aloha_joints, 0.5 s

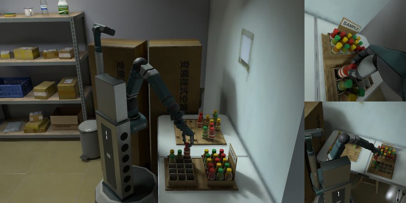R joints 88 16 115 11 0, 91 -536 152, 0 0 -100, 3 -100 0, 19, tips 15 28 124, 21 62 126, 4 61 125. Torso joints 468. Base. Camera -965 -1462 1063, 59 70 -41, 76 -65 -2
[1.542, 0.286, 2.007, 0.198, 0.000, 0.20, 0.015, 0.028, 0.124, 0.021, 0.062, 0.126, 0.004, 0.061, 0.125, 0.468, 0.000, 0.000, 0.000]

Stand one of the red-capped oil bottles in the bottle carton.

[1.542, 0.352, 2.038, 0.098, 0.009, 0.05, 0.015, 0.039, 0.121, 0.021, 0.055, 0.124, 0.004, 0.058, 0.125, 0.468, 0.000, 0.000, 0.000]
